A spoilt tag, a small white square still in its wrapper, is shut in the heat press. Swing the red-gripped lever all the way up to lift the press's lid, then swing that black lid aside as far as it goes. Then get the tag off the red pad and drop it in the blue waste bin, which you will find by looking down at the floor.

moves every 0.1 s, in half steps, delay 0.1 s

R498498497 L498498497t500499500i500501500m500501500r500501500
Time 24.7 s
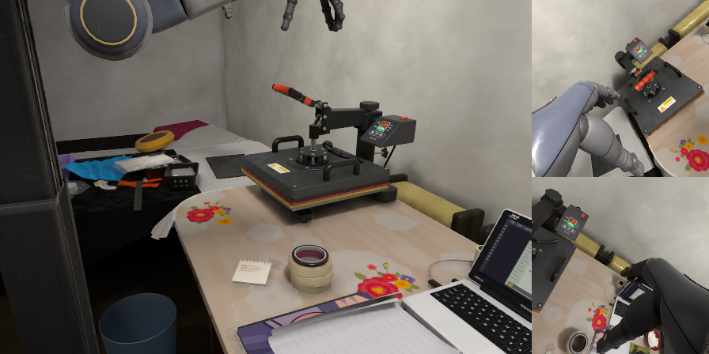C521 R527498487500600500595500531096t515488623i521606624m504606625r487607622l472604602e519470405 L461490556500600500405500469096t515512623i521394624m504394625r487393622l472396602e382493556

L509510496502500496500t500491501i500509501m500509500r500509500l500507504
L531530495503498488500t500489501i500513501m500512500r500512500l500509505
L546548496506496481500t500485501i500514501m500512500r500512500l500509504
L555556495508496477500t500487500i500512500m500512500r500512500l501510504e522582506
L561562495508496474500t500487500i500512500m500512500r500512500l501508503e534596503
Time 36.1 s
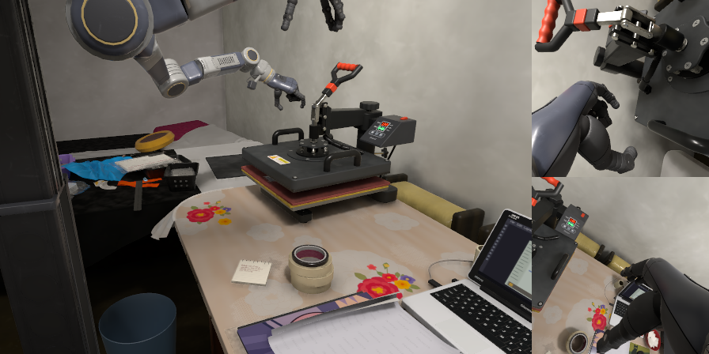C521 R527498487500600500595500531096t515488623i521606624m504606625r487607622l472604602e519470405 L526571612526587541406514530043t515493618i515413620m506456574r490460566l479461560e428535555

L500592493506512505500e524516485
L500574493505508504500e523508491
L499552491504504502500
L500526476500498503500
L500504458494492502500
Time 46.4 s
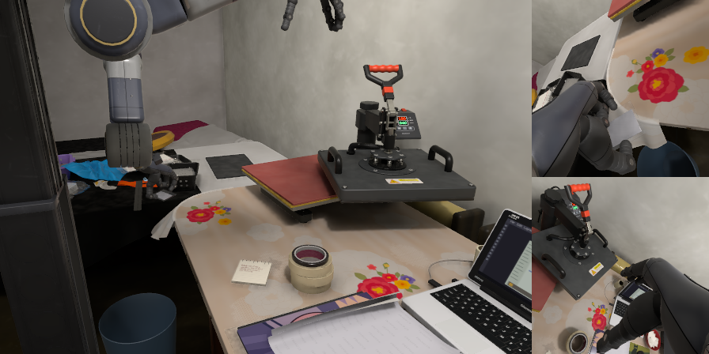C521 R527498487500600500595500531096t515488623i521606624m504606625r487607622l472604602e519470405 L418626537499600504448503415033t515486609i516420609m506455565r490458558l478459552e431558447

L423562482502492499500e495522534
L427566484502492499500e493526542
L432572488500492500500
L440578492498492501500
L448584496495490504500
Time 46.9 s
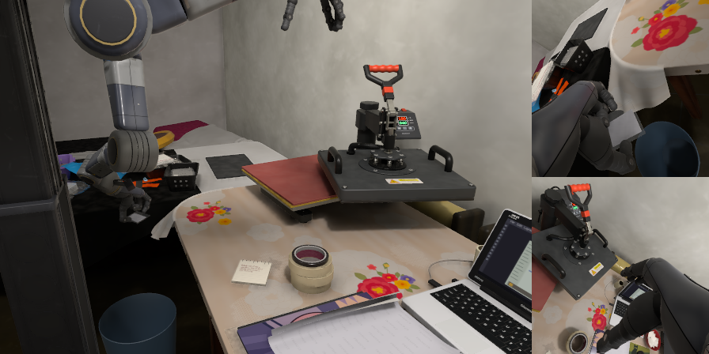C521 R527498487500600500595500531096t515488623i521606624m504606625r487607622l472604602e519470405 L397644533501600505455505411033t515486609i516420609m506455565r490458558l478459552e429564457

L453588500495490506500
L462592505493488507500
L473594510491484509500
L482594513491480511500
L487588517489478513500
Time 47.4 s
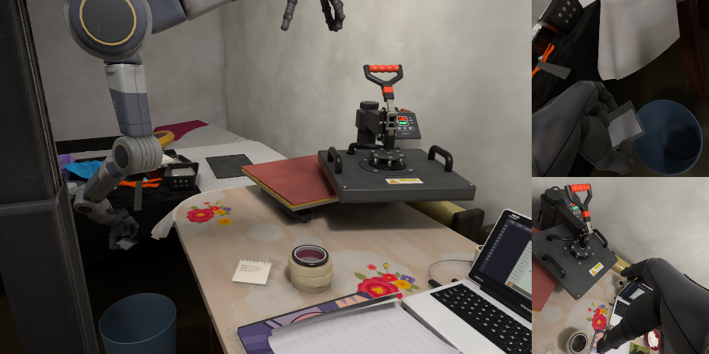C521 R527498487500600500595500531096t515488623i521606624m504606625r487607622l472604602e519470405 L385670534495600500466498406033t515486609i516420609m506455565r490458558l478459552e424571477

L495574516489482513500
L501554514493486510500
L502528506496492505500
L500508500498496501500
L499500498
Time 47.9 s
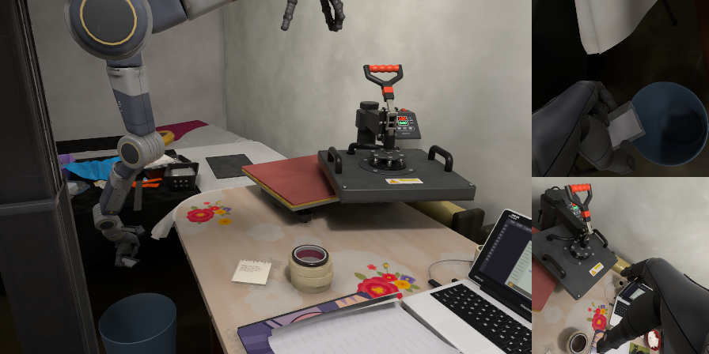C521 R527498487500600500595500531096t515488623i521606624m504606625r487607622l472604602e519470405 L384687538487599491481489402033t515486609i516420609m506455565r490458558l478459552e421573494

hold
hold
hold
hold
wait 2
R498502497 L499502498
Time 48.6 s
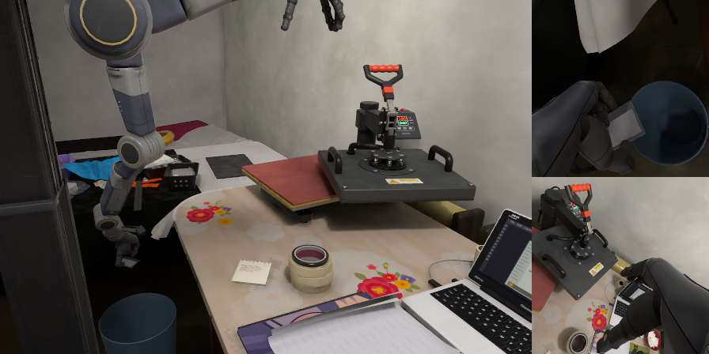C521 R527498487500600500595500531096t515488623i521606624m504606625r487607622l472604602e519470405 L384687538487599490482488402033t515486609i516420609m506455565r490458558l478459552e421573494

R498508497e499510498 L500510500e499510498
R498518497e499520498 L500520500e499522496
R498528497e500530500 L499530498e502532496
R500538497e500538500 L499538498e500538500
R500546497e502546499 L497546500e495540511
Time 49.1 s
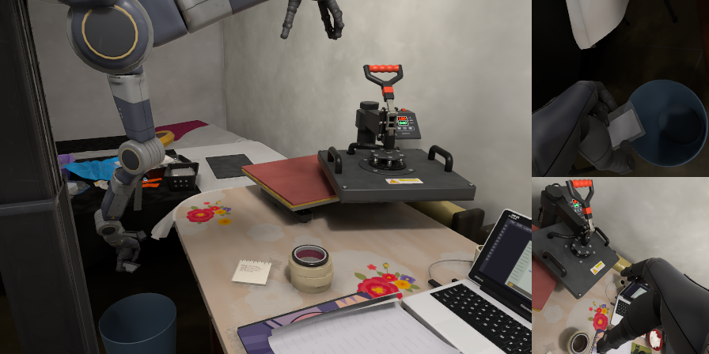C521 R527504487500600500595500531096t515488623i521606624m504606625r487607622l472604602e519474405 L384693538487599490482488402033t515486609i516420609m506455565r490458558l478459552e421577494

R498550497e502548499 L497550500e491540519
R496546498e502546499 L499548498e495540514
R498540497e500542500 L499542498e500540503
R498538497e500540500 L500540500e502540499
R498540497e500542500 L499540498e502540499
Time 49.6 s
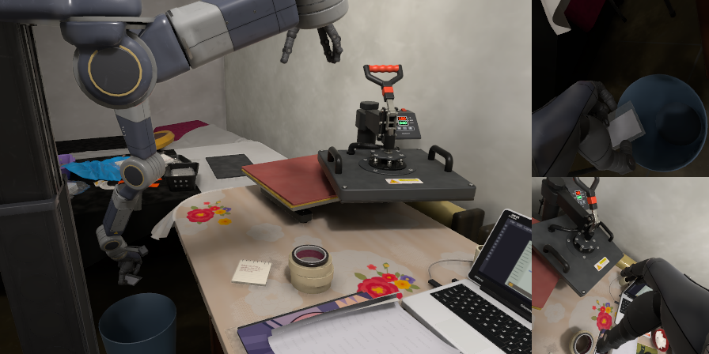C521 R527517487500600500595500531096t515488623i521606624m504606625r487607622l472604602e520487405 L384706538487599491482488402033t515486609i516420609m506455565r490458558l478459552e420588497

R499540498e500542500 L499540498e500540500
R499538498e500540500 L499538498e502540496
R498538497e500540500 L499538498e500540497
R498536497e500540500 L499538498e500540497
R498538497e500540500 L500538500e502540499
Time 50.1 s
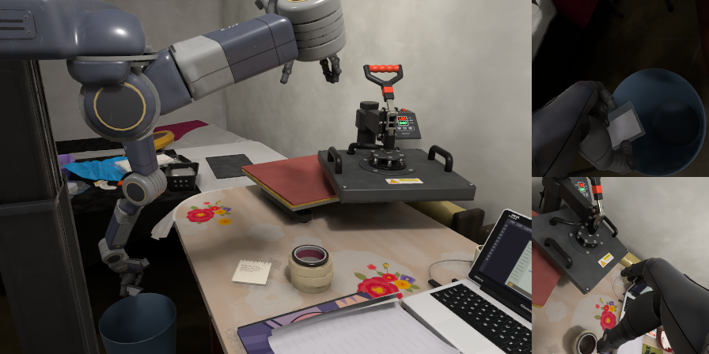C521 R527530487500600500595500531096t515488623i521606624m504606625r487607622l472604602e520501405 L384719538487599490482488402033t515486609i516420609m506455565r490458558l478459552e420602497

R498538497e500540500 L500540500e500540500
R499538498e500540500 L499540498e500540500
R499540498e500542500 L497540500e500540503
R498538497e500542500 L499538498e502540496
R498538497e500540500 L500538500e500540497
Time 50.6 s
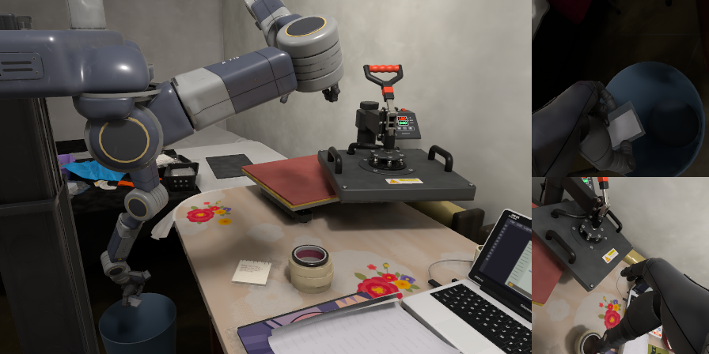C521 R527540487500600500595500531096t515488623i521606624m504606625r487607622l472604602e520510405 L384729538487599491482488402033t515486609i516420609m506455565r490458558l478459552e420611497

R499538498e500540500 L499538498e500540500
R499538498e500540500 L499538498e502540499
R498534497e500538500 L499534498e505540489
R498526497e497534500 L500526500e509540479
R499516496e497522500 L500518500e507528483
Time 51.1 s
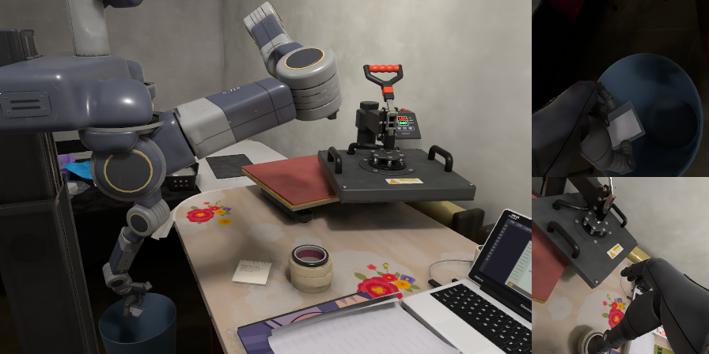C521 R527550487500600500595500531096t515488623i521606624m504606625r487607622l472604602e519521405 L384739538487599490482488402033t515486609i516420609m506455565r490458558l478459552e420622496

Le503512493
R499500498
hold
hold
hold
Lt500498500i500503499
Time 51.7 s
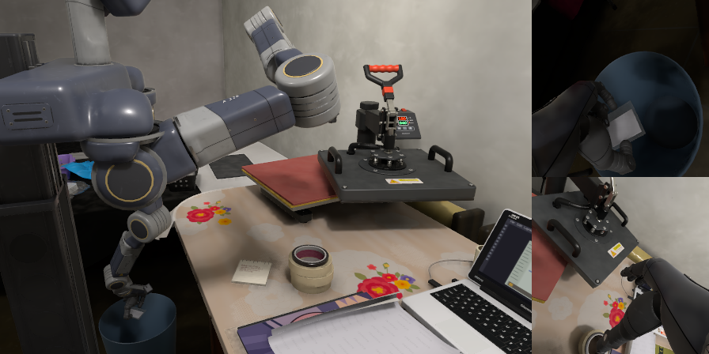C521 R527552487500600500595500531096t515488623i521606624m504606625r487607622l472604602e519523405 L384741538487599490482488402033t515486609i516420609m506455565r490458558l478459552e421626494

L499498498t500499500i500501500
Lt500502502i500499502
L499496498t500503504i500497505
L500488497t500504506i500495507
L499478496t500507511i500488514m500501505r500502503l500501502
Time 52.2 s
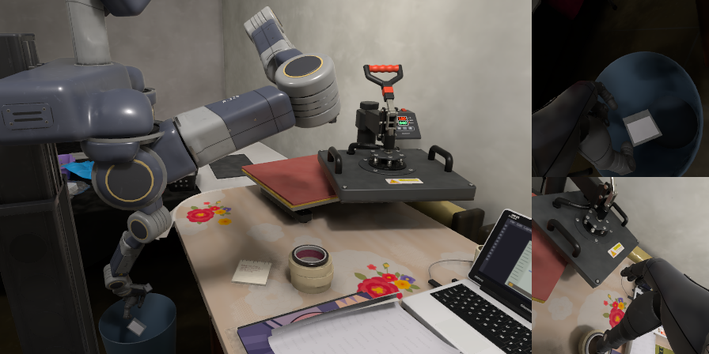C521 R527552487500600500595500531096t515488623i521606624m504606625r487607622l472604602e519523405 L383740538487599490482488402036t515488612i516418613m506455565r490458558l478459552e421626493

L498460494t501516512i500482511m500500506l501503503
L498444494t499520508i500485506m500500506r500501506l501502505
L500434493t501517502i500490500m500500505
L499432491t500509499i500495499l500500503
L500444493i500497499r500500502l500500503
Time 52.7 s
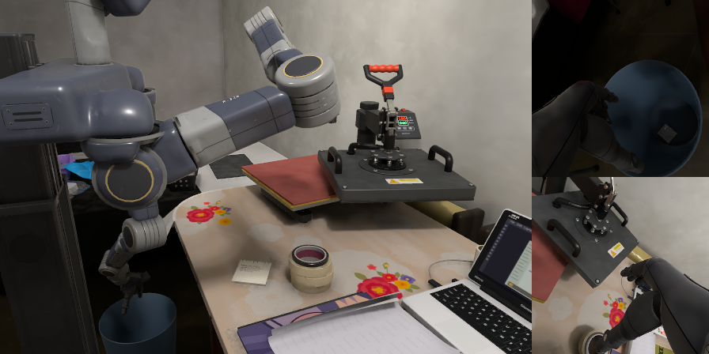C521 R527552487500600500595500531096t515488623i521606624m504606625r487607622l472604602e519523405 L383726536487599490482488402069t516510624i515396624m506456572r490460564l479461557e423624475

L501458494t499501500m500500501r500500502l500500502
L499478496
hold
hold
hold
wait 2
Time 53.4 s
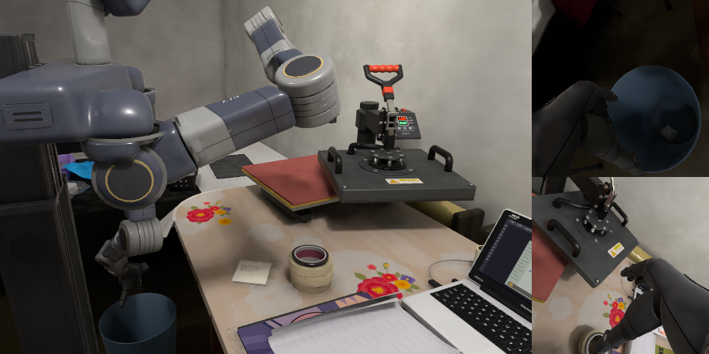C521 R527552487500600500595500531096t515488623i521606624m504606625r487607622l472604602e519523405 L384718535487599490482488402072t515512623i515394624m506456574r490460566l478461559e423622467

L497500500
hold
hold
hold
hold
hold
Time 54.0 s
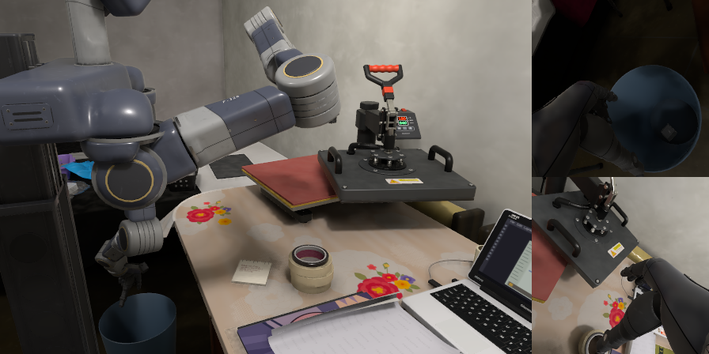C521 R527552487500600500595500531096t515488623i521606624m504606625r487607622l472604602e519523405 L383719535487599490482488402072t515512623i515394624m506456574r490460566l478461559e423622467

hold
hold
hold
hold
hold
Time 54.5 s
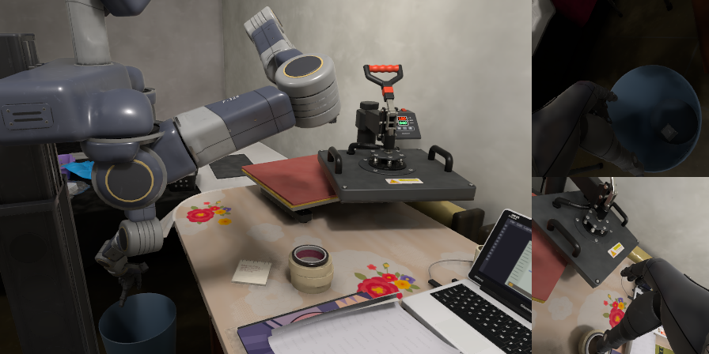C521 R527552487500600500595500531096t515488623i521606624m504606625r487607622l472604602e519523405 L383719535487599490482488402072t515512623i515394624m506456574r490460566l478461559e423622467

hold
hold
hold
hold
hold
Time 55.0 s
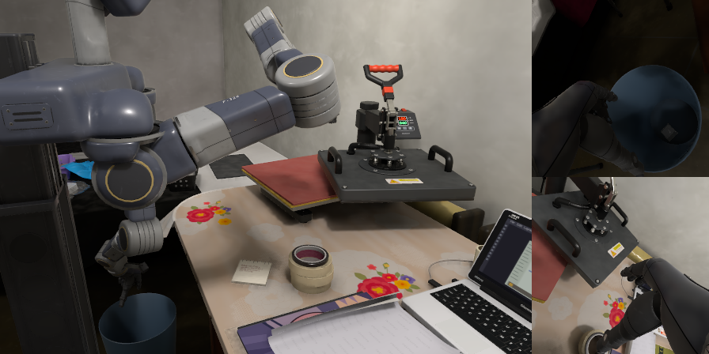C521 R527552487500600500595500531096t515488623i521606624m504606625r487607622l472604602e519523405 L383719535487599490482488402072t515512623i515394624m506456574r490460566l478461559e423622467

done
